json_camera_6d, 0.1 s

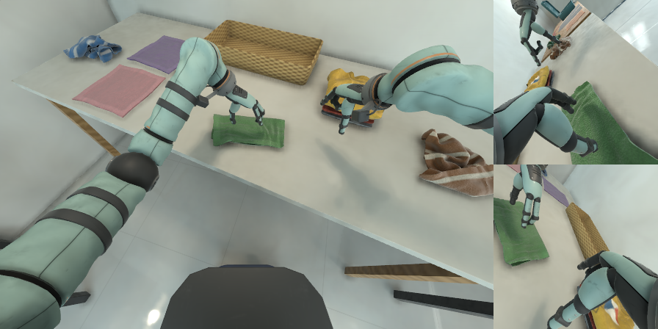R 222 -127 466, -2 44 90, -29 -86 42, 60, tips 12 -10 103, 13 89 104, 5 36 63. L -3 -130 540, 0 51 86, -100 -2 1, 64, tips 13 -4 104, 17 -86 105, 4 -75 105. Base. Head 0 45. Camera 467, 0 -51 -86
{"right": {"position": [0.222, -0.127, 0.466], "rotation": [-0.955, 0.254, -0.151, -0.294, -0.860, 0.418], "gripper": 0.060, "thumb": [0.012, -0.010, 0.103], "index": [0.013, 0.089, 0.104], "middle": [0.005, 0.036, 0.063]}, "left": {"position": [-0.003, -0.130, 0.540], "rotation": [-0.023, 0.859, -0.512, -1.000, -0.020, 0.012], "gripper": 0.064, "thumb": [0.013, -0.004, 0.104], "index": [0.017, -0.086, 0.105], "middle": [0.004, -0.075, 0.105]}, "base": [0.000, 0.000, 0.000], "head": [-0.001, 0.780]}

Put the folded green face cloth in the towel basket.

{"right": {"position": [0.222, -0.127, 0.466], "rotation": [-0.955, 0.254, -0.151, -0.294, -0.859, 0.418], "gripper": 0.061, "thumb": [0.012, -0.010, 0.103], "index": [0.013, 0.089, 0.104], "middle": [0.005, 0.036, 0.063]}, "left": {"position": [0.004, -0.124, 0.561], "rotation": [-0.102, 0.858, -0.503, -0.995, -0.088, 0.051], "gripper": 0.057, "thumb": [0.013, -0.009, 0.104], "index": [0.017, -0.087, 0.105], "middle": [0.004, -0.070, 0.105]}, "base": [0.000, 0.000, 0.000], "head": [0.001, 0.779]}
